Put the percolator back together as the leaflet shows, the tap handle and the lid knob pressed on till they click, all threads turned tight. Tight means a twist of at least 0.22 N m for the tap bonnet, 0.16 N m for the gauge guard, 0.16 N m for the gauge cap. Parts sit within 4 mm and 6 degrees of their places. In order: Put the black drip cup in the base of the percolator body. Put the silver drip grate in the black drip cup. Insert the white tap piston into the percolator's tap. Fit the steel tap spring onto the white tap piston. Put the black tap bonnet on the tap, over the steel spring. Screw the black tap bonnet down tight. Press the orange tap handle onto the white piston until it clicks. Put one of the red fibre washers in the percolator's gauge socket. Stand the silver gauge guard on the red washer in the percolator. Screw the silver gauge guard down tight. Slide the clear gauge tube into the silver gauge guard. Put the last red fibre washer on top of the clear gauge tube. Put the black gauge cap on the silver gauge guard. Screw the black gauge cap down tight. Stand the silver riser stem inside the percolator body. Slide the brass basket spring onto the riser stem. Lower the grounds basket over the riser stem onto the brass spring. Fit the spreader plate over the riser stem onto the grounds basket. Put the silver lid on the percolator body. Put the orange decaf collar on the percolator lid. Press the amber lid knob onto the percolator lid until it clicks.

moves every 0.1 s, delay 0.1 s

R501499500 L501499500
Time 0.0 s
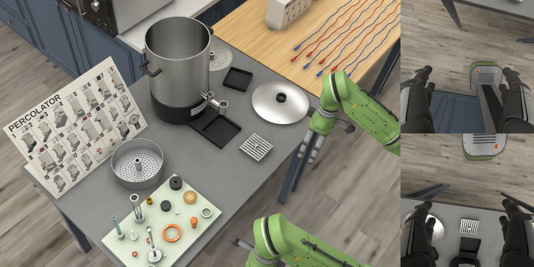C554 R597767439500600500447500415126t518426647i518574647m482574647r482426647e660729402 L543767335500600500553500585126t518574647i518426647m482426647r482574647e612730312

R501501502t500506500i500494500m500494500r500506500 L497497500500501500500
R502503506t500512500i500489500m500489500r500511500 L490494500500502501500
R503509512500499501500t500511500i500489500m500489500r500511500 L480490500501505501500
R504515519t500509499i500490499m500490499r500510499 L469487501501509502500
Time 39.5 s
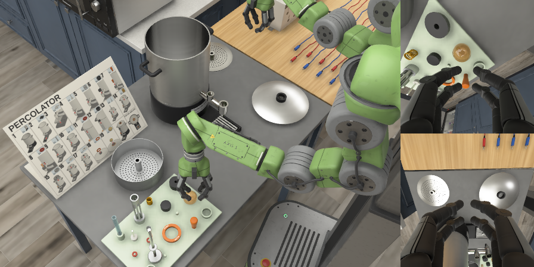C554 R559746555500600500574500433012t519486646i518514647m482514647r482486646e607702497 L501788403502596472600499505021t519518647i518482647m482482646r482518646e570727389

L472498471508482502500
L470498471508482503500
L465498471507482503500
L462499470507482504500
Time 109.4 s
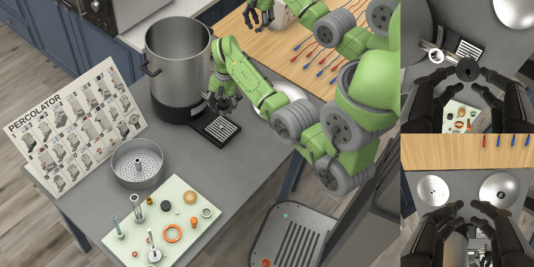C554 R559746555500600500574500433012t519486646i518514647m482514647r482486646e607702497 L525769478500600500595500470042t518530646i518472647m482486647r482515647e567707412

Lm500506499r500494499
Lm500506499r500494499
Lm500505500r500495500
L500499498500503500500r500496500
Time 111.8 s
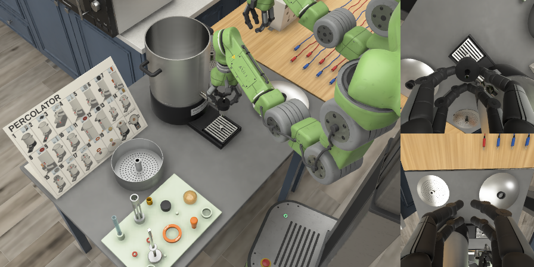C554 R559746555500600500574500433012t519486646i518514647m482514647r482486646e607702497 L526770487500600500400500499036t519526645i518474646m482496645r482505645e564716420

L503499496500521500500
L503499496500521500500
L503499496500520500500
L503499495500520500500
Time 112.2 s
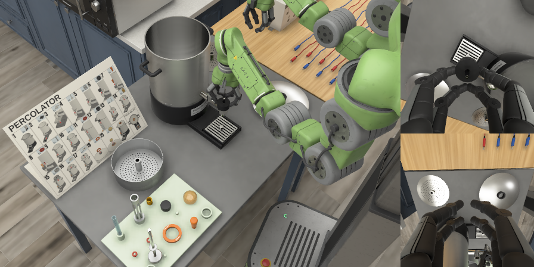C554 R559746555500600500574500433012t519486646i518514647m482514647r482486646e607702497 L528770487500600500404500529036t519526645i518474646m482496645r482505645e565718419

L502499495500521500500
L502499495500521501500i501546474
L502499495499521501500i501546474
L502499495499520500500i501546474
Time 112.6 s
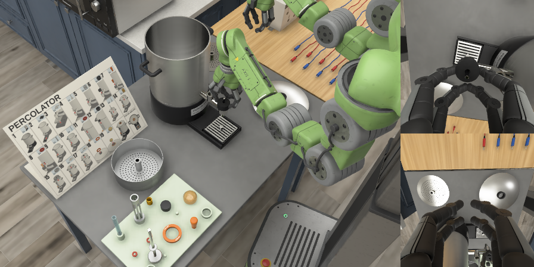C554 R559746555500600500574500433012t519486646i518514647m482514647r482486646e607702497 L529770486500600500417500555036t519526645i518474646m482496645r482505645e566719419

L501499495500520500500i502546474
L501499494500521500500i502546474
L501499494500521501500i502546474
L501499494500521501500t499469486i502546474
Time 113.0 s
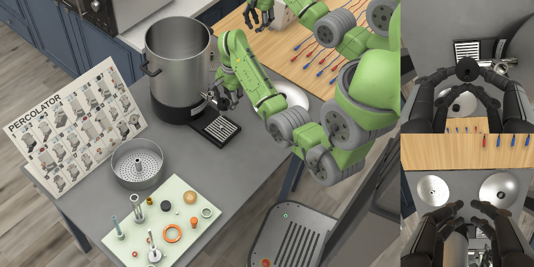C554 R559746555500600500574500433012t519486646i518514647m482514647r482486646e607702497 L530770485500600500436500577036t519526645i518474646m482496645r482505645e566720418

L500499494500521500500i502546474
L500499494500520500500i502546474
L500499495500516500500i502546474
L500499499500496500500i502546474
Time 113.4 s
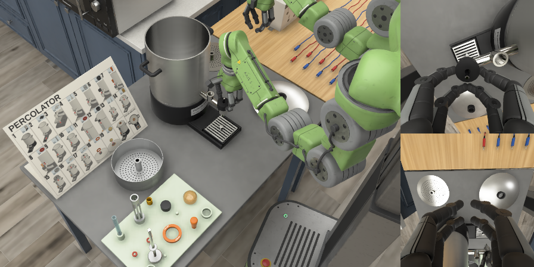C554 R559746555500600500574500433012t519486646i518514647m482514647r482486646e607702497 L531770484500600501459500591036t519526645i518474646m482496645r482505645e567722417

Li502546474
Li502546474
L500499498i502546474
Li502546474
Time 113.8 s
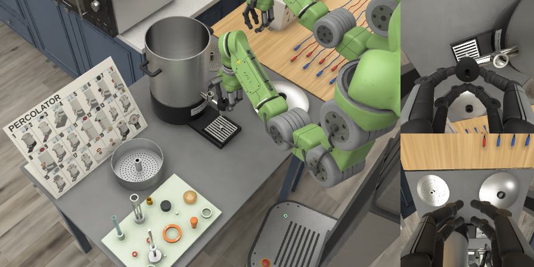C554 R559746555500600500574500433012t519486646i518514647m482514647r482486646e607702497 L531770484500600500453500589036t518526645i518474646m482496645r482505645e567722417

L500499498500501500500i502546474
L500499498500504500500i502546474
L500499498500506500500i502546474
L501499497500507500500i502546474
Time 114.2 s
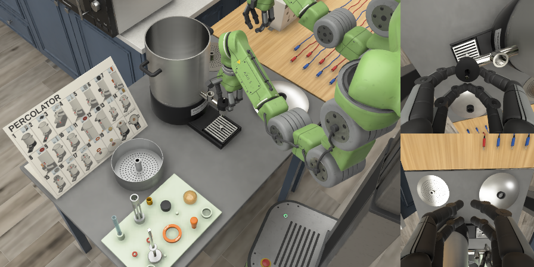C554 R559746555500600500574500433012t519486646i518514647m482514647r482486646e607702497 L531770484500600500456500590036t518526645i518474646m482496645r482505645e567722417

L500499497500508500500i502546474
L500499497500508500500i502546474
L499499497500508500500i502546474
L499499497500506501500i502546474
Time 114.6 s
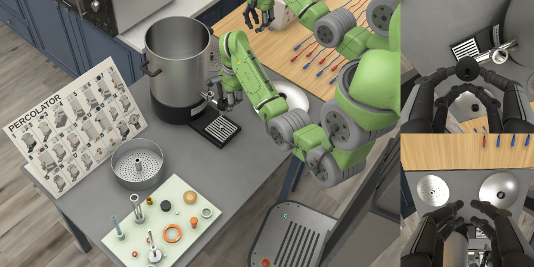C554 R559746555500600500574500433012t519486646i518514647m482514647r482486646e607702497 L531770484501600500464500593036t518526645i518474646m482496645r482505645e567722417

L499499497500505501500i502546474
L500500499500500500500i502546474
Li502546474
Li502546474
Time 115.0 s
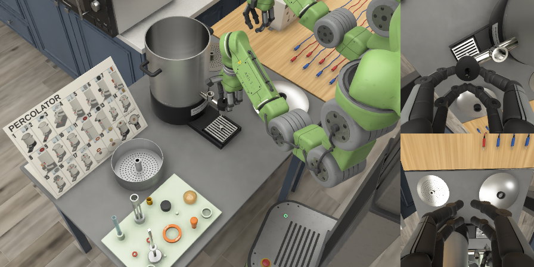C554 R559746555500600500574500433012t519486646i518514647m482514647r482486646e607702497 L532770484501600500466500594036t518526645i518474646m482496645r482505645e567722417

Li502546474
Li503546474
Li503546474
L500499498500504500500i503546474
L500499497500509500500i503546474
L500499496500512500500i503546474
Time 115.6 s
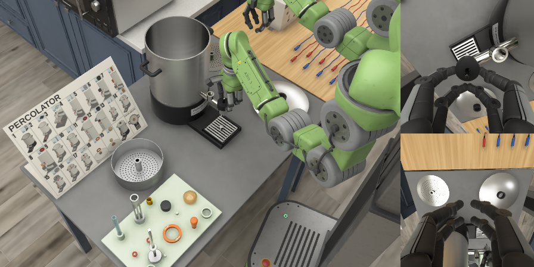C554 R559746555500600500574500433012t519486646i518514647m482514647r482486646e607702497 L532770484501600500468500595036t518526645i518474646m482496645r482505645e567722417

L500499496500512500500i503546474
L499499496500513500500i503546474
L498499497500513500500i503546474
L498499497500510500500i503546475
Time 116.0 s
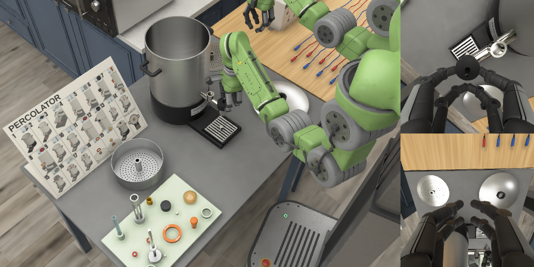C554 R559746555500600500574500433012t519486646i518514647m482514647r482486646e607702497 L532770483501600500482500598035t519526645i518474646m482496645r482505645e567723416

Li503546474
Li503546474
Li503546474
L500500499500500500500t499471487i503546474
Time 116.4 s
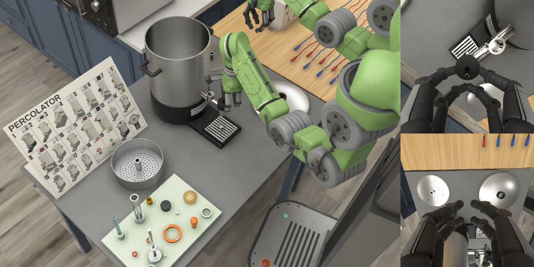C554 R559746555500600500574500433012t519486646i518514647m482514647r482486646e607702497 L532770483502600500489500599035t519525645i518474646m482496645r482505645e567723416

Li503546474
Li503546474
Li503545474
L501499499500500500500i503545474
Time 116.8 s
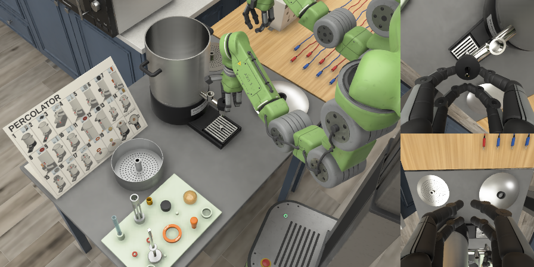C554 R559746555500600500574500433012t519486646i518514647m482514647r482486646e607702497 L532770483502600500487501599035t519525645i518475646m482496645r482505645e567723416

Li503545475
Lm500539467
Lr500462469
Lm500538467r500463469
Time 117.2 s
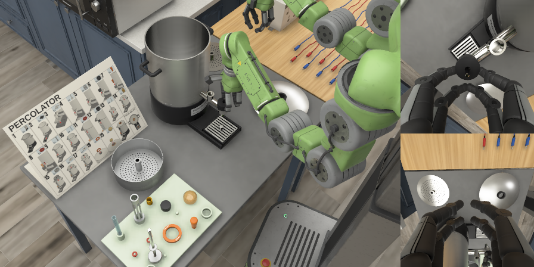C554 R559746555500600500574500433012t519486646i518514647m482514647r482486646e607702497 L533770483502600500486501599035t518525645i518475646m482496645r482505645e567723416

Lt500483494i500528489m500522485r500479486
Lt500498499i500503499m500499499r500501499
Lt500501500i500499500m500495501r500504501
Lt500501500i500499500m500494501r500505501
Lt500502500i500499500r500505500
L500500498t500502500i500499500m500497500r500504500
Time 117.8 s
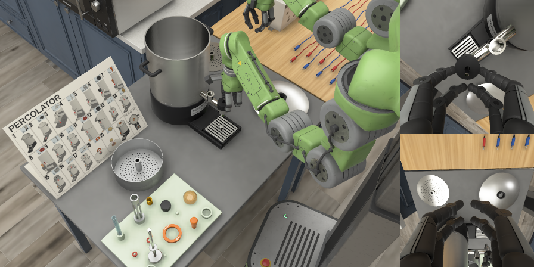C554 R559746555500600500574500433012t519486646i518514647m482514647r482486646e607702497 L533770483502600500487501599039t519528645i518472646m482492646r482509645e567723416

Lt500508501i500493500m500489501r500512501
Lt500510501i500489500m500481501r500519502
Lt500507501i500492500m500478501r500520501
Lt500502500i500498500
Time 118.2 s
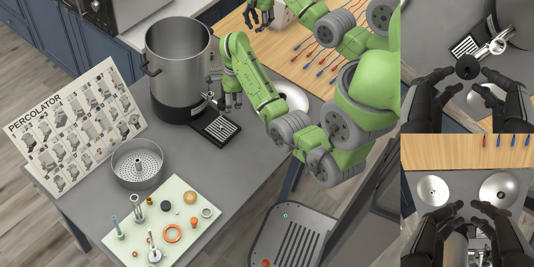C554 R559746555500600500574500433012t519486646i518514647m482514647r482486646e607702497 L533770483502600500487501599053t519535646i518466646m482481647r482521646e567723416

Lt500498500i500502500
Lt500497500i500504500r500502500
Lt500496500
hold
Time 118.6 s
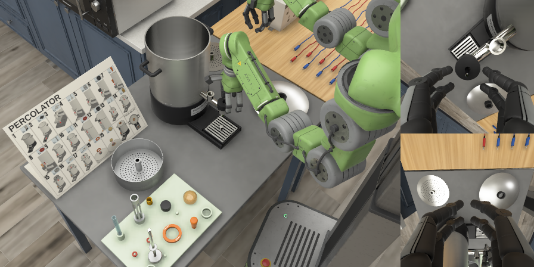C554 R559746555500600500574500433012t519486646i518514647m482514647r482486646e607702497 L533770483502600500487501599053t519535646i518466646m482466647r482534646e567723416

Lm500501499r500499500
hold
Lm500501500
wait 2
L499490499501503501500
L497481498501504501500t500498500i500503500m500503500r500497500
L498474498t500496500i500505500m500505500r500495500
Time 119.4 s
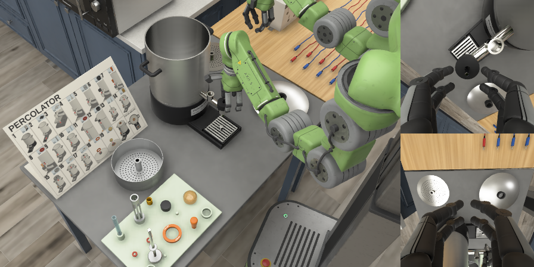C554 R559746555500600500574500433012t519486646i518514647m482514647r482486646e607702497 L532768483501600500490500599050t519533646i518467646m482467647r482533647e567723416

L499474497500500500500t500496500m500505500r500495500
L497477492500497500500t500496500i500505500m500504500r500496500
L493482484500493500500t500496500i500506499m500507499r500494499
L487487472500486500500t500486496i500520494m500521494r500479494
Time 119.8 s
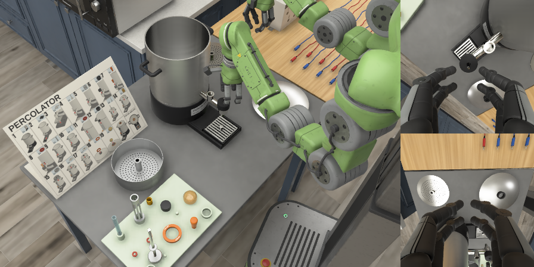C554 R559746555500600500574500433012t519486646i518514647m482514647r482486646e607702497 L531758481501600501488499599040t519528646i518472646m482473647r482528647e567718416

L481492462499479500500t500498499i500504499m500504499r500496499
L479499454499472499500t500503501i500495501m500494501r500505501
Re499501501 L479505451500468500500i500490503r500511503e504498471
L481511453500465500500
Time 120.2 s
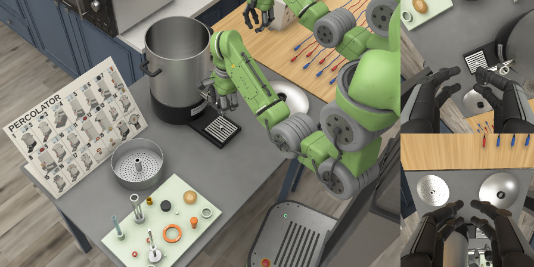C554 R559746555500600500574500433012t519486646i518514647m482514647r482486646e607702497 L523756466501600501457500590032t519525646i518477645m482478646r482523645e567716408

L484515457500465500500
L485518459499464500500
L486518461499464500500
L486518461499465500500
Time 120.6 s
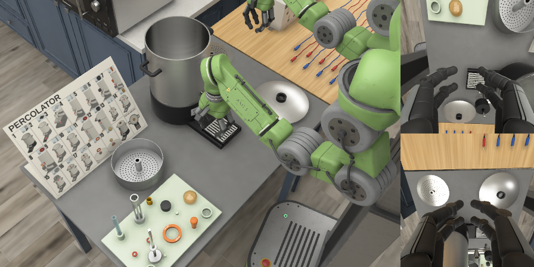C554 R559746555500600500574500433012t519486646i518514647m482514647r482486646e607703498 L516762448500600502419499558037t519526646i518474646m482474646r482526646e570718397

L486519461499465501500
L486519461499465501500
L485518460499464501500
L484518457499465500500
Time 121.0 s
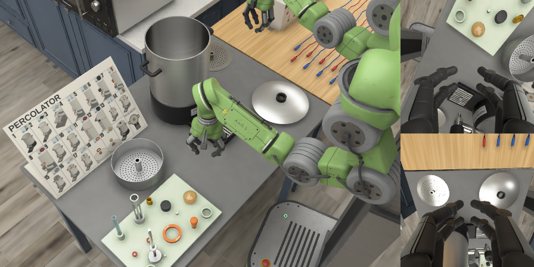C554 R559746555500600500574500433012t519486646i518514647m482514647r482486646e607703498 L510770433500600501401499511037t519526646i518474646m482474646r482527646e573720390

L484519455499465500500
L484519453499466501500
L485519451499468501500
L486519449499471500500
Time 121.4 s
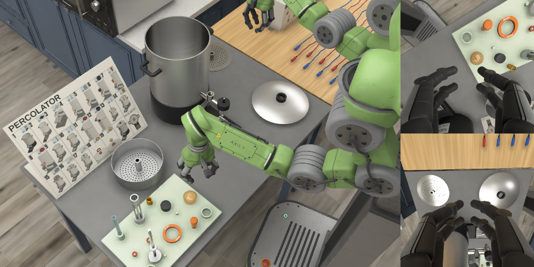C554 R559746555500600500574500433012t519486646i518514647m482514647r482486646e607703498 L503778414500600500407500463037t519526646i518474646m482474646r482527646e575722386

L487520450499474500500
L489520455499479501500
L491519463499484501500
L494517474499490501500
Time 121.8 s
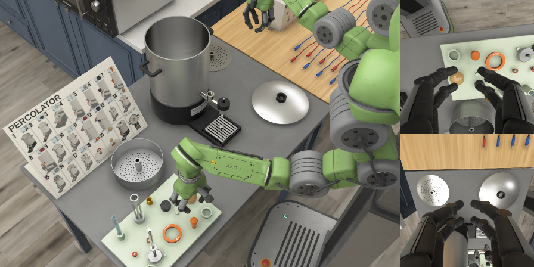C554 R559746555500600500574500433012t519486646i518514647m482514647r482486646e607703498 L498786395500600499426500433037t519526646i518474646m482474646r482527646e575724384

L497514485499495500500
L500508493
hold
L501500499500500501500
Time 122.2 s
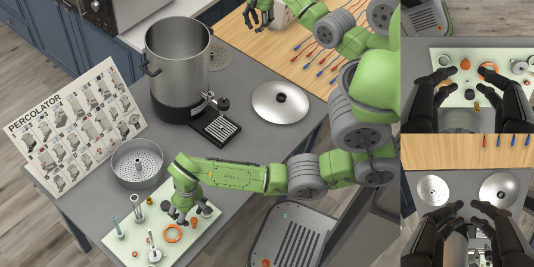C554 R559746555500600500574500433012t519486646i518514647m482514647r482486646e607703498 L497791389501600499431500428037t519526646i518474646m482474646r482527646e573726383

hold
hold
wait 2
L501500501
hold
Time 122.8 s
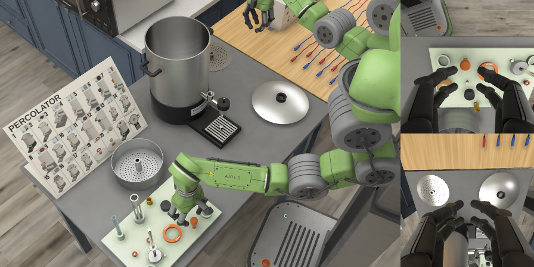C554 R559746555500600500574500433012t519486646i518514647m482514647r482486646e607703498 L497791389500600499431499428037t519526646i518474646m482474646r482527646e574726383

hold
hold
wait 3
L502507500501498500500e500497500
Re500498500 L503514500501497500500e501500500
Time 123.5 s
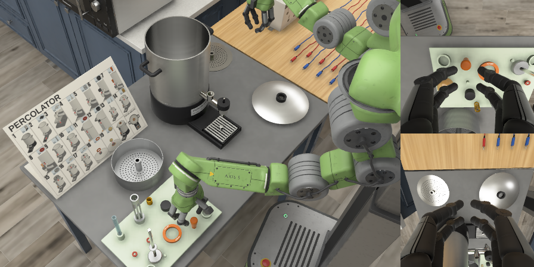C554 R559746555500600500574500433012t519486646i518514647m482514647r482486646e607703498 L497791390500600499431499428037t519526646i518474646m482474646r482527646e574726383

L503517499501497500500
L502515499
hold
L501503500
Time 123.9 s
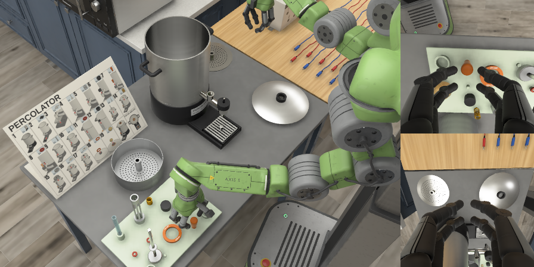C554 R559746555500600500574500433012t519486646i518514647m482514647r482486646e607702497 L498797390500600500433500426037t519526646i518474646m482474646r482527646e574727383

hold
hold
Lt500498500i500502500m500502500r500498500
Lt500495500i500504500m500504500r500495500
Li500504500
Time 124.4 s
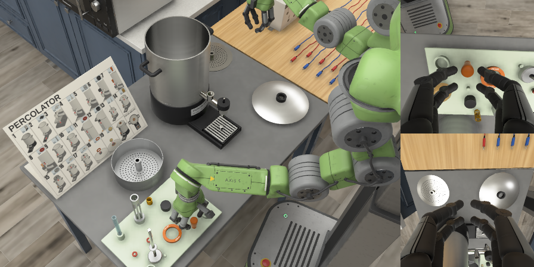C554 R559746555500600500574500433012t519486646i518514647m482514647r482486646e607702497 L498798390500600500433500425036t519526646i518474646m482474646r482526646e574727383

Lt500495500i500504500m500504500r500495500
Lt500496500i500504500m500504500r500495500
Lt500496500i500504500m500504500r500495500
Lt500496500i500504500m500504500r500495500
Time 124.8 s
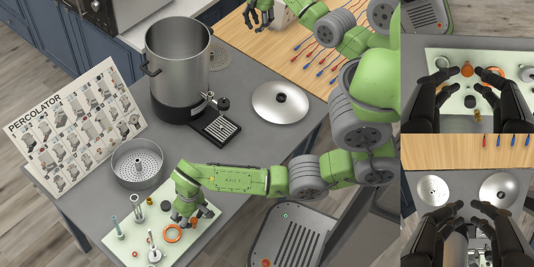C554 R559746555500600500574500433012t519486646i518514647m482514647r482486646e607702497 L498798390500600500433500425025t519520646i518479646m482479646r482520646e574727383

Lt500495500i500504500m500504500r500495500
Lt500501500i500499500m500504500r500495500
Lm500504501r500495500
Lm500504501r500495500
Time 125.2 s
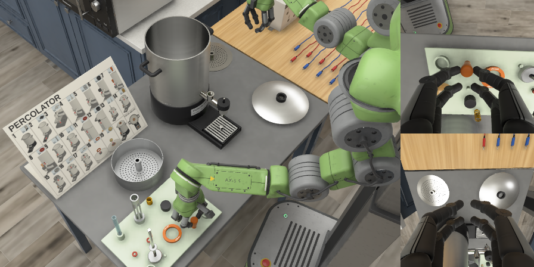C554 R559746555500600500574500433012t519486646i518514647m482514647r482486646e607702497 L498798390500600500433500425021t519517647i518480647m482483646r482514647e574727383

Lm500505500r500495500
Lm500506500r500495500
Lm500506500r500495500
Lm500505500r500495500
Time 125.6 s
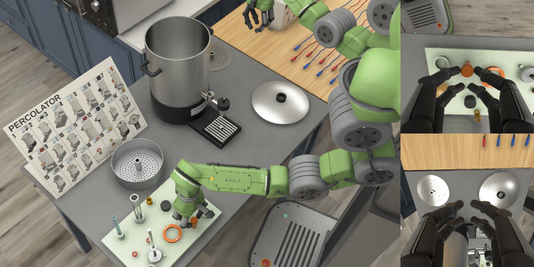C554 R559746555500600500574500433012t519486646i518514647m482514647r482486646e607702497 L498798390500600500433500425024t519519647i518480647m482489647r482509647e574727383

Lt500499500i500501500m500502500r500499500
Lt500486495i500519493m500518491r500483491
Lt500498500i500502500m500504499r500498499
Lt500495498i500508498m500510496r500491496
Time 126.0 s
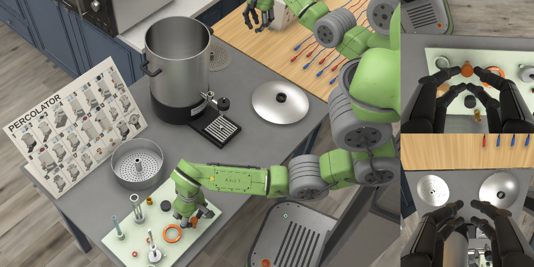C554 R559746555500600500574500433012t519486646i518514647m482514647r482486646e607702497 L498798390500600500433500425020t519517646i518482646m482493647r482505646e574727383

Lt500482492i500525489m500526485r500474485
Lt500471484i500540476m500540470r500461470
Lt500469482i500543472m500542466r500458466
Lm500542466
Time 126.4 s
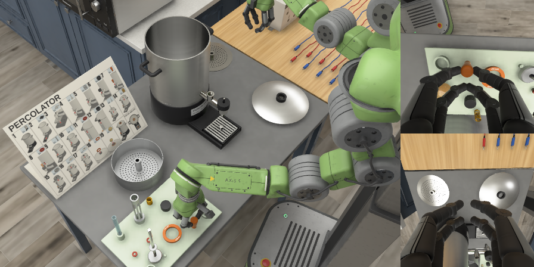C554 R559746555500600500574500433012t519486646i518514647m482514647r482486646e607702497 L498798390500600500433500425017t519516646i518483646m482494646r482504646e574727383

hold
Li500543472
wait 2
L501491500
L501483502
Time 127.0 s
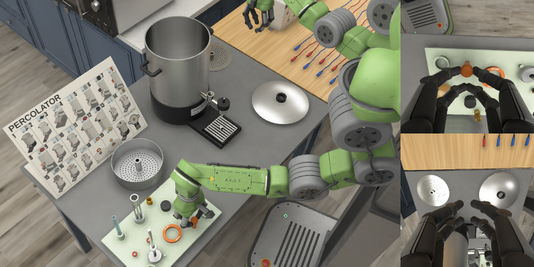C554 R559746555500600500574500433012t519486646i518514647m482514647r482486646e607702497 L498798390500600500433500425016t519515645i518483646m482495646r482504646e574727383

L501479510500499500500
L503479520500498500500
L505478533500495500500
L506478543500493500500
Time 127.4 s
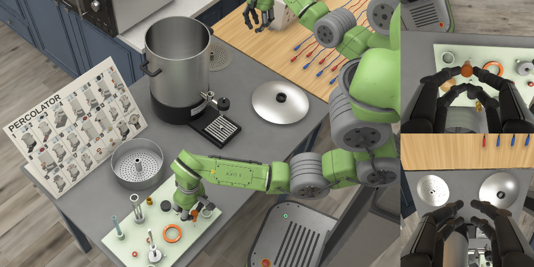C554 R559746555500600500574500433012t519486646i518514647m482514647r482486646e607702497 L498791394500600500434500425016t519515645i518483646m482495646r482504646e575725383

L508479549500490499500
L509479550501489499500
L511478550501487499500
L512477549501485500500
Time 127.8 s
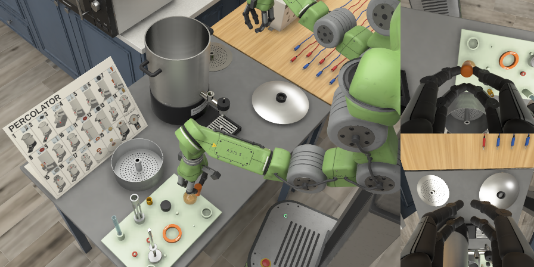C554 R559746555500600500574500433012t519486646i518514647m482514647r482486646e607702497 L501782413500600499444499417016t519515645i518483646m482495646r482504646e573720386

L513475548501483500500
Re499499501 L514474547501482500500e491489515
L515473547501482499500e490491517
Re500498500 L516474546501482499500e490494519
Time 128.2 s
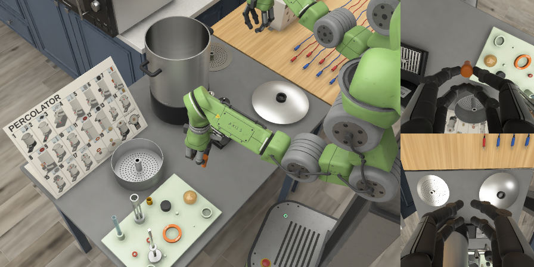C554 R559746555500600500574500433012t519486646i518514647m482514647r482486646e607702497 L506772433499600499465499406016t519515645i518483646m482495646r482504646e571715391

L516473546501482499500e490490521
L516474546501483499500e490489524
L517474547500484500500e490486526
Re499504501 L518476546500485500500e491484527
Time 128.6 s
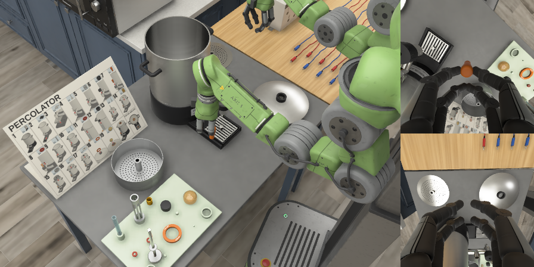C554 R559746555500600500574500433012t519486646i518514647m482514647r482486646e607701497 L512762452500600500489500401016t519515645i518483646m482495646r482504646e567711399

L517478546501487500500
L516480544501489499500
L514484537501492499500
L512489530501494500500
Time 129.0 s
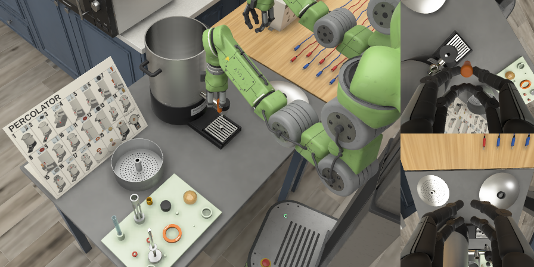C554 R559746555500600500574500433012t519486646i518514647m482514647r482486646e607702497 L519753472500600499508499400016t519515645i518483646m482495646r482504646e564704411

L508496519
L505501509
L502502502501499500500
hold
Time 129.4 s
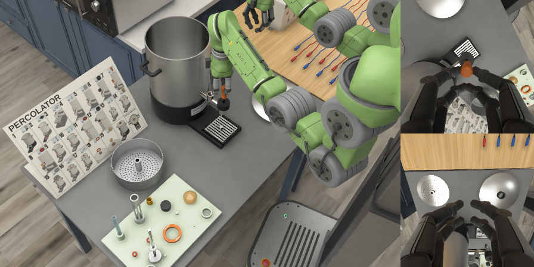C554 R559746555500600500574500433012t519486646i518514647m482514647r482486646e607702497 L522751481500600499513499401016t519515645i518483646m482495646r482504646e563701417

L500500498501500500500t499471484i500543471
hold
hold
L501499499
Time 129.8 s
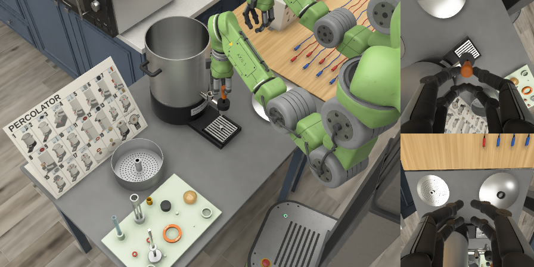C554 R559746555500600500574500433012t519486646i518514647m482514647r482486646e607702497 L522751481500600500514500401016t518515645i518483646m482495646r482504646e563701417

hold
hold
L501499498
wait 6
L501500498
L502502499
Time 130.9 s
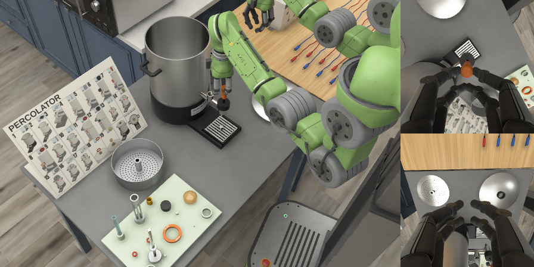C554 R559746555500600500574500433012t519486646i518514647m482514647r482486646e607702497 L522751481500600500514500401016t518515645i518483646m482495646r482504646e563701417

hold
hold
hold
L500500498
L500503498499500500500
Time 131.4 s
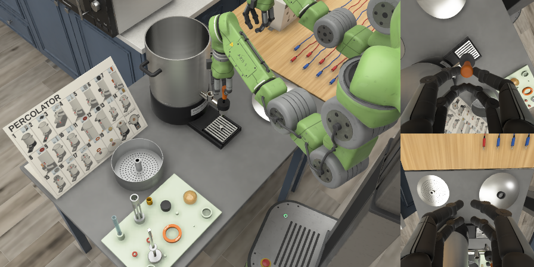C554 R559746555500600500574500433012t519486646i518514647m482514647r482486646e607702497 L523752481500600500514500401016t518515645i518483646m482495646r482504646e564702417

L500505499
L500505499
L500505499
Lt501471484i499543471
